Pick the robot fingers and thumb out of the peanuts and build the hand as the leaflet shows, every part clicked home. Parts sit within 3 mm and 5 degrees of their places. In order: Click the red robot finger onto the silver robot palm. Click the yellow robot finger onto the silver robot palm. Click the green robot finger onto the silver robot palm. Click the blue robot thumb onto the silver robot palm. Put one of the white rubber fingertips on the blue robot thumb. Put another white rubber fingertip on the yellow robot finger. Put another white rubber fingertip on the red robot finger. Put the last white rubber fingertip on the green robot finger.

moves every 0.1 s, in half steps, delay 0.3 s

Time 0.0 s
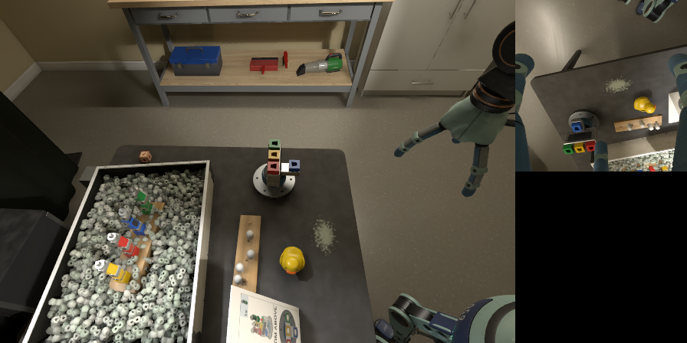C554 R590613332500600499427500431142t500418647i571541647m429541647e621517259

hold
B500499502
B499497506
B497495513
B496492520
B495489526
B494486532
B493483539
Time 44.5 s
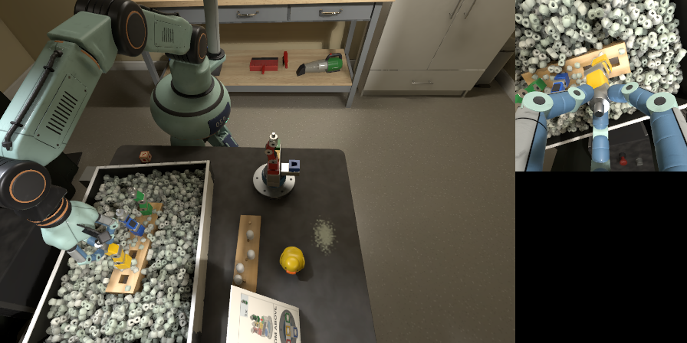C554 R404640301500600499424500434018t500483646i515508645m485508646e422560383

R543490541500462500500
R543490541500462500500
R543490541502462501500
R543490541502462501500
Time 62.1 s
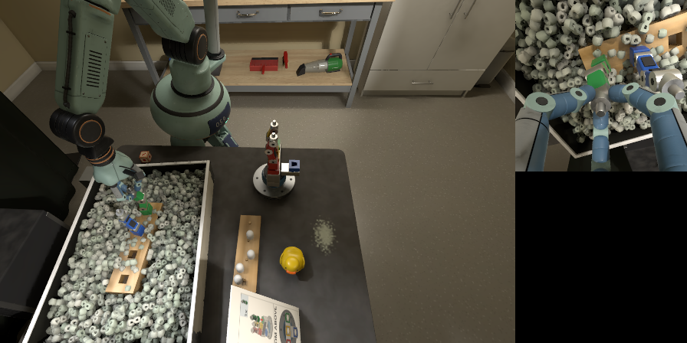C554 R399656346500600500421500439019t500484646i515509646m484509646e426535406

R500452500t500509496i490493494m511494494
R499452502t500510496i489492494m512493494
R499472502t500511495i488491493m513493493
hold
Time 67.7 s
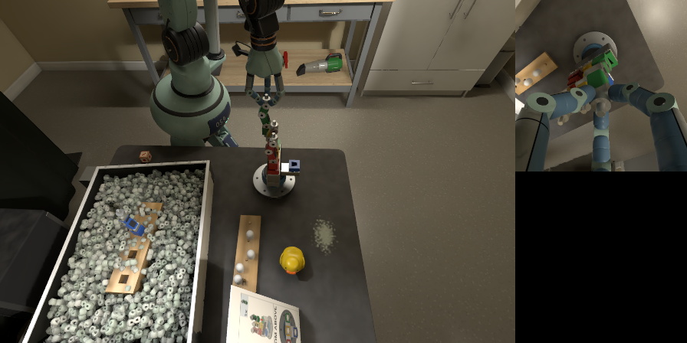C554 R499618394501600497592500540018t500484646i515509646m484509646e445517454

R501506498
hold
hold
hold
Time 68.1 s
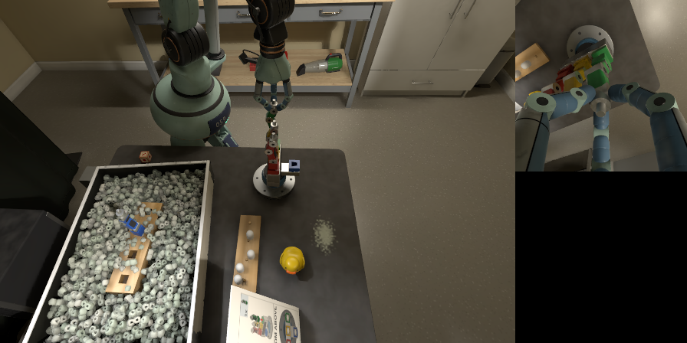C554 R503623394501600496589500545018t500484646i515509646m484509646e448518451

hold
hold
hold
R502506501
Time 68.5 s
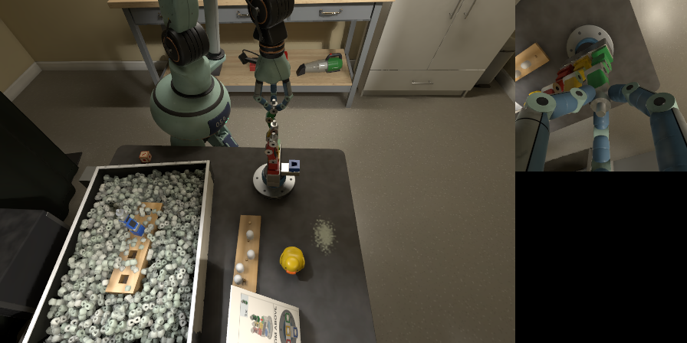C554 R503623394502600496589500545018t500484646i515509646m484509646e448518451

R502512501
R503512499
R504510498
R504510498
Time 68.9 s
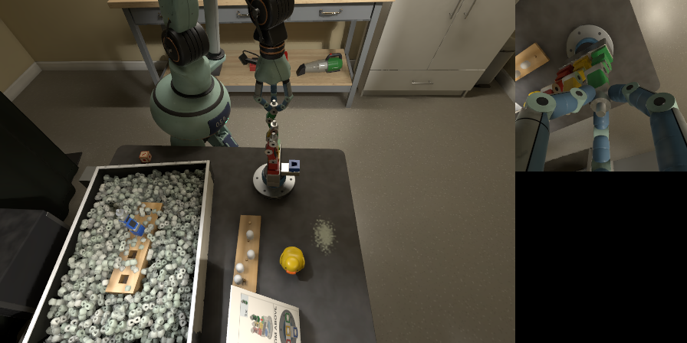C554 R503624395502600496589500545018t500484646i515509646m484509646e448518451

R503510499
R500510500
R500508500
R500504500
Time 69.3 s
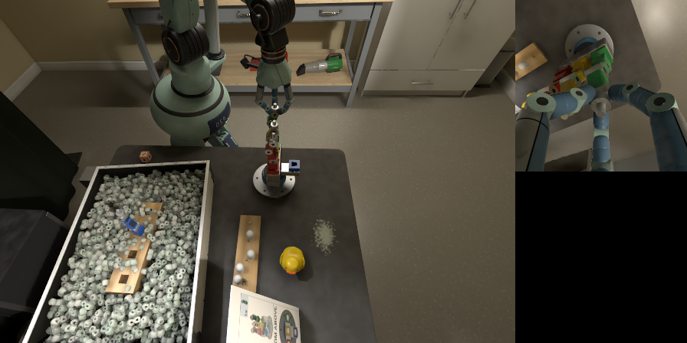C554 R504627394502600496589500545018t500484646i515509646m484509646e450519449

hold
hold
hold
R500506500t500513494i486490492m516490490
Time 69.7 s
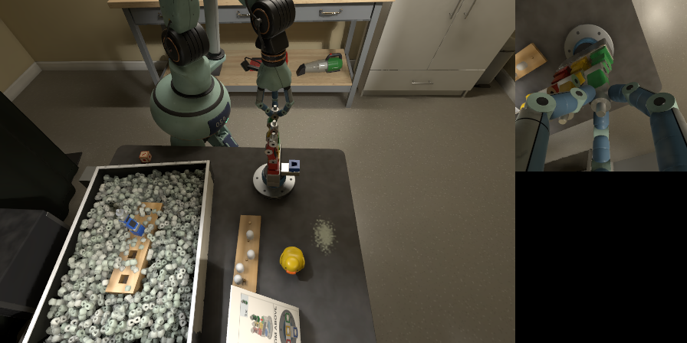C554 R504628394502600496589500545018t500484646i515509646m484509646e451519449

R500512500t500520489i478485485m524485483
R500514500t500522487i475484482m527484480
R500514500i476484483
R499516502t500521488
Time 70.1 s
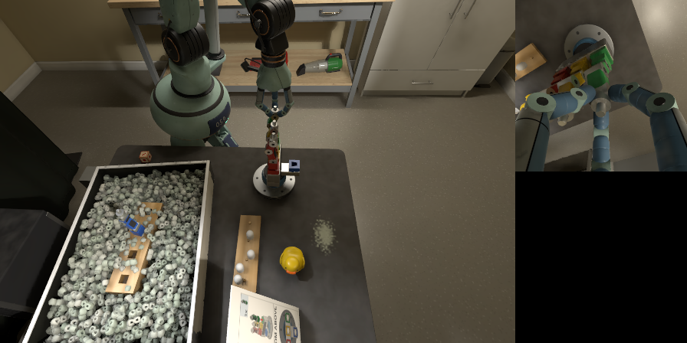C554 R504629394502600496589500545018t500485646i515509646m484509646e451519448

R499518502i476483483m528484479
R499524502t500522487i476482482m529483478
R499526502i473484480m528484480
R499528502503500502500
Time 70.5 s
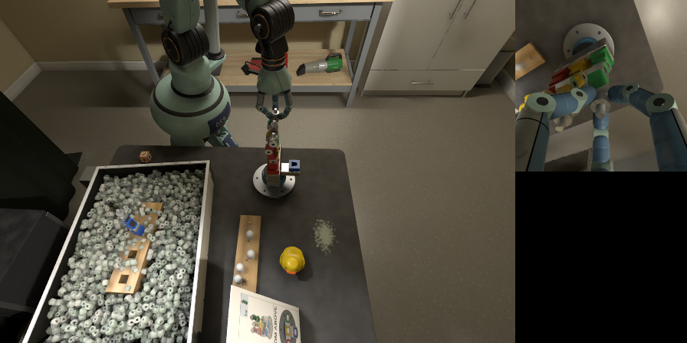C554 R504631394502600496589500545017t500485646i513509645m484509646e452519447

Rt500523487
hold
hold
R499514502
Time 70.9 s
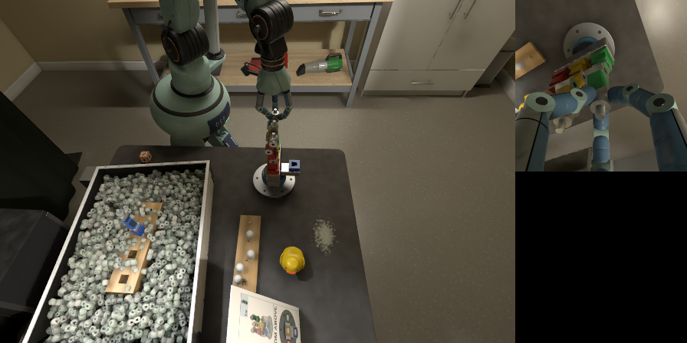C554 R504631394503600495589499545017t500485645i513509645m484509645e452519447

R499502502
R502496501
R502492501
hold
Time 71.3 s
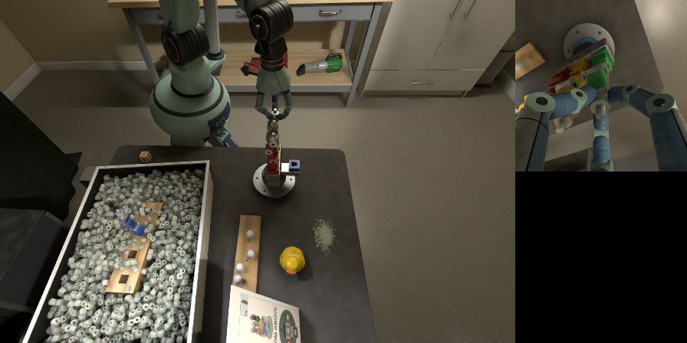C554 R503631394503600496589500545017t500485645i513509645m484509646e452519448

hold
hold
hold
hold
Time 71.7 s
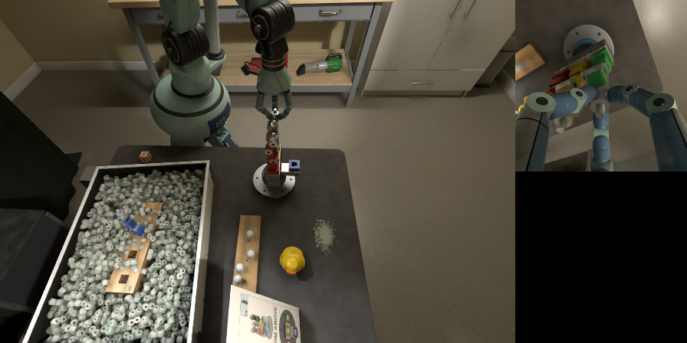C554 R503631394502600497589500545017t500485646i513509645m484509646e452520447

hold
hold
Rt500522487i475484481m527485481
Rt500511495i487492493m514492493
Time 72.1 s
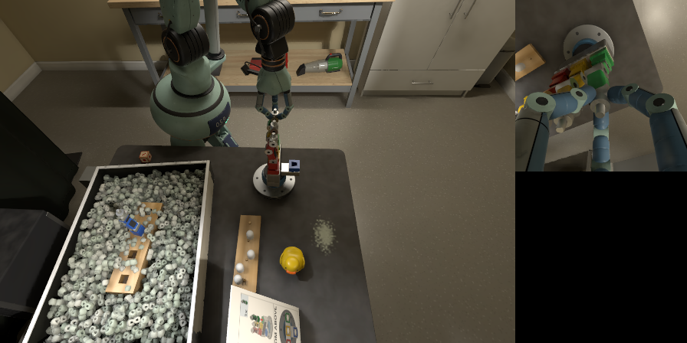C554 R503631394502600497589500545017t500485646i513509645m484509646e452519447

Rt500499500i500500501m499500500
Rt500498500i502501500m498501500
Rt500496500i503502500m497503500
Rt500492500i507504500m494505500
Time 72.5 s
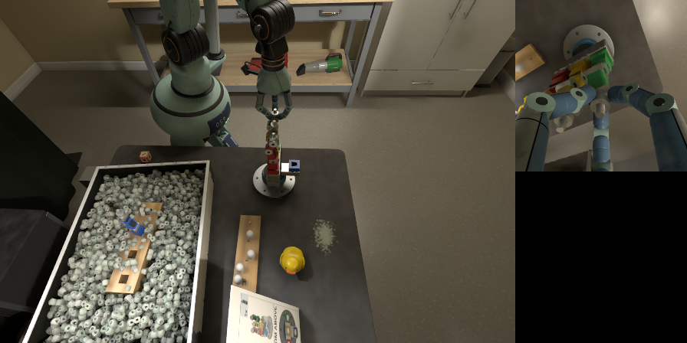C554 R503631394502600497589500545018t500484646i513509646m484509646e452519447

Rt500491499
Rt500495500i505502500m497502500
Ri503501500
R499482502
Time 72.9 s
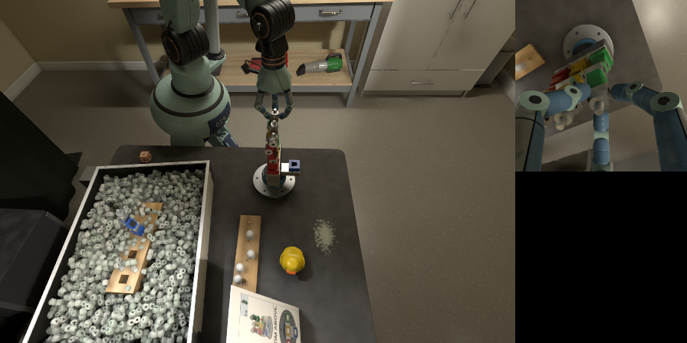C554 R504630394502600497589500545030t500477646i519512646m479512646e452519448

R498454503
R478444489
R446454469500502500500
R422472452502504501500
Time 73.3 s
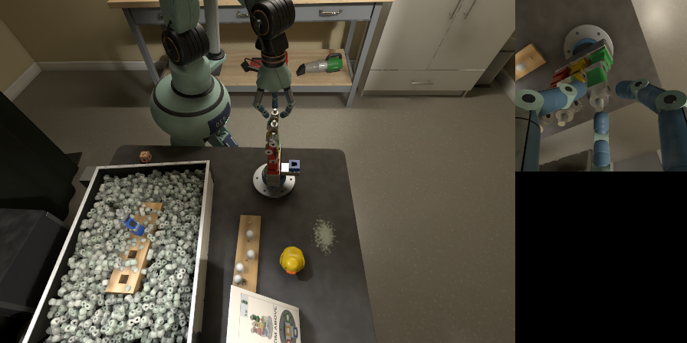C554 R504627394502600497589500545037t500474646i522513646m477513646e451519448

R411492446502504501500
R408506444501504503500
R406512443
R406514443499504502500
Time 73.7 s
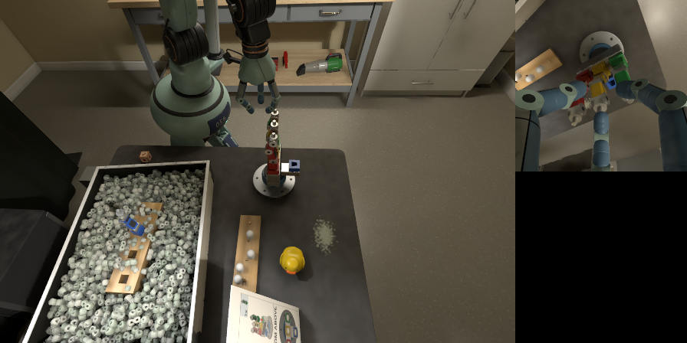C554 R491619387502600498590499543037t500474646i523514646m477513646e446518453

R408516444499504502500
R406518443501504503500
R407518441501504503500
R407518441500504504500
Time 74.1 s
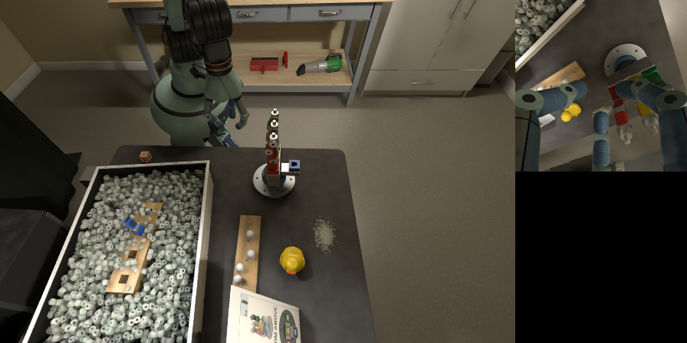C554 R469621373502600498591499541037t500474646i523514646m477513646e446518448

R408518444
R408520444499504502500
R409522442499504502500
R409522442501504503500
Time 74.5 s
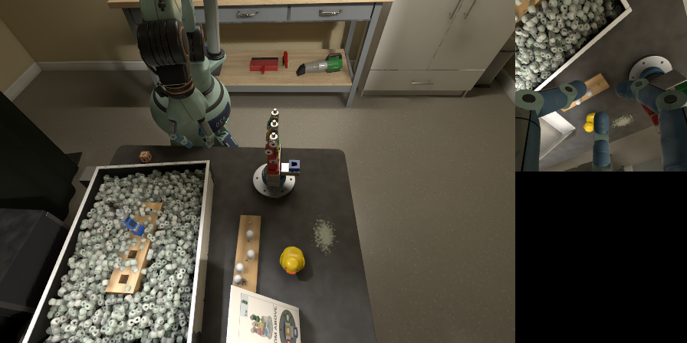C554 R451624362502600499592499538037t500474646i523514646m477513646e446520440

R408522444501504503500
R410524445499504502500
R408526444499504502500
R408528444501504503500
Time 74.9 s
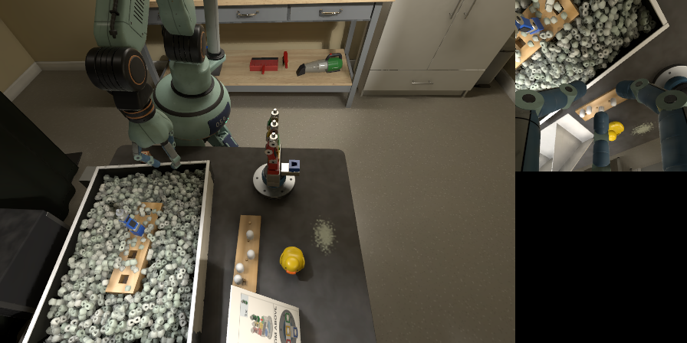C554 R431629350502600500593499536037t500474646i523514646m477513646e442523427

R411532443501504503500
R419536448
R428542456499502502500
R451542470
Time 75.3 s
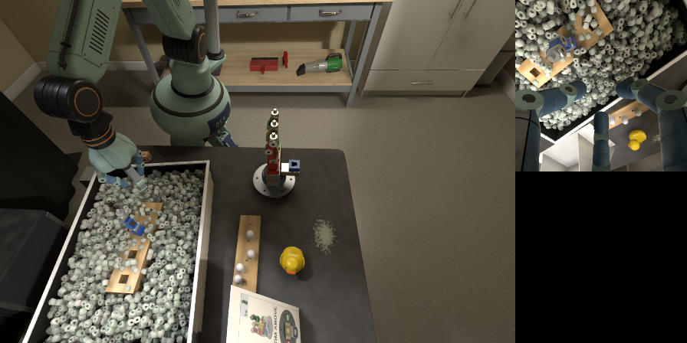C554 R412634338501600501594499533037t500474646i523514646m477513646e434530413

R474542484499502502500
R493530496
hold
hold
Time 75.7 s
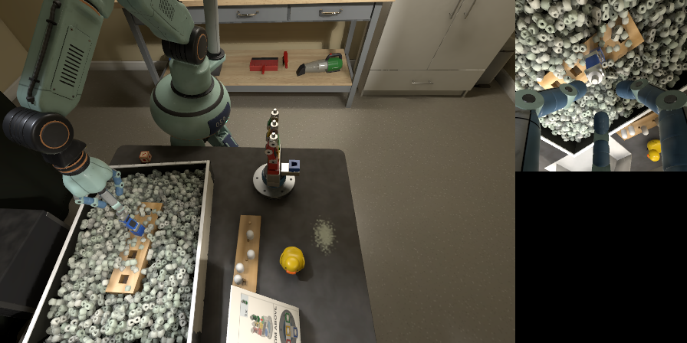C554 R398643329501600501595499532037t500474646i523514646m477513646e425539402

R500500500
hold
hold
hold
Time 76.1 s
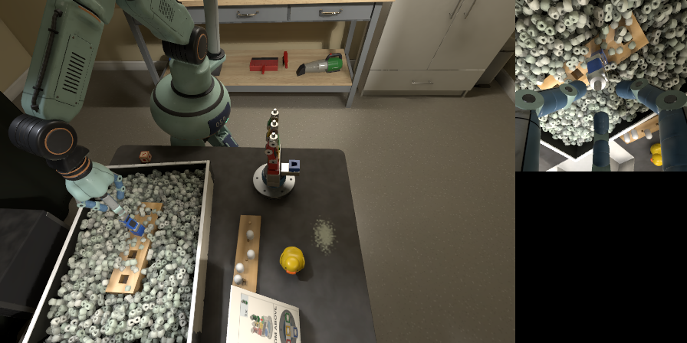C554 R398645329500600500595499531037t500474646i523514646m477513646e425540400

hold
hold
hold
hold
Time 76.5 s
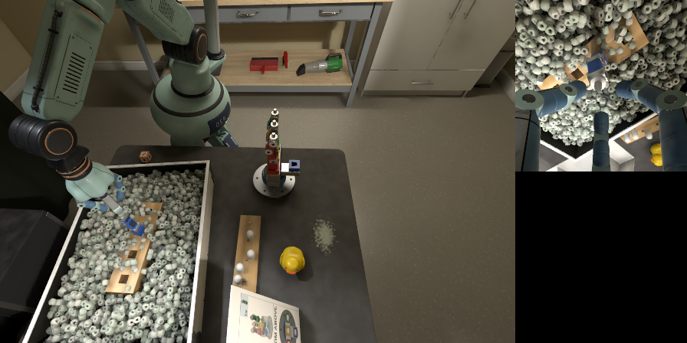C554 R398645329500600500595500531037t500474646i523514646m477513646e425540400

hold
hold
hold
hold
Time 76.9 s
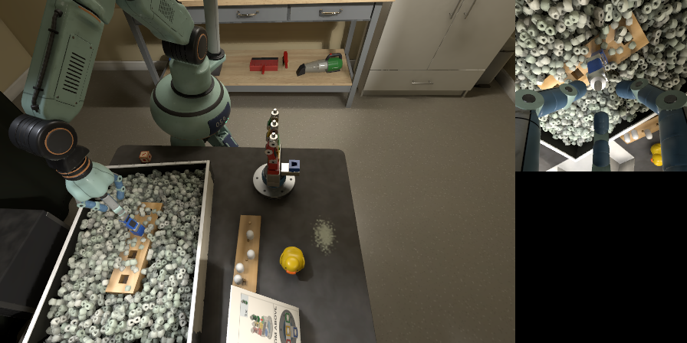C554 R398645329500600500595500531037t500474646i523514646m477513646e425540400

hold
hold
hold
hold
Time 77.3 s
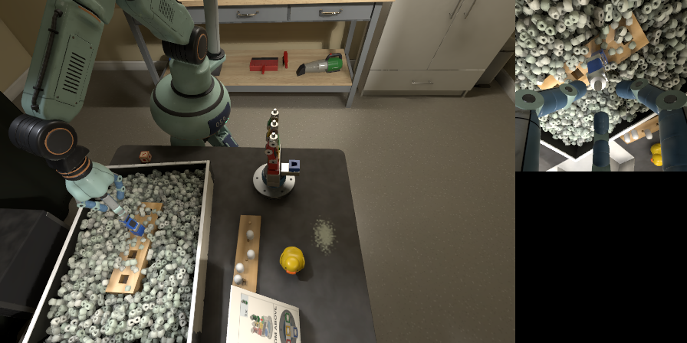C554 R398645329500600500595500531037t500474646i523514646m477513646e425540400

hold
R497524498499508502500
R496548495499516502500
R498552496500512500500
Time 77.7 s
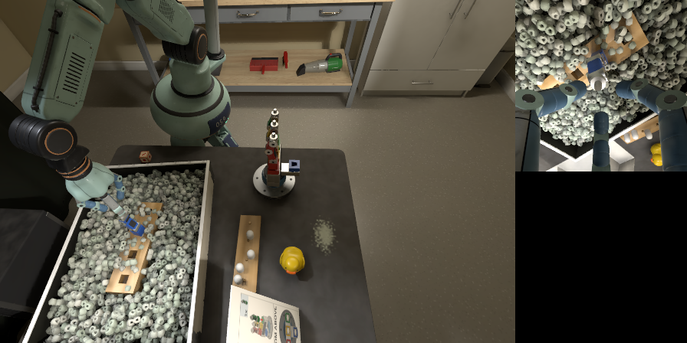C554 R398645329500600500595500531037t500474646i523514646m477513646e425540400

R498542499
R498524499
R500508500
hold
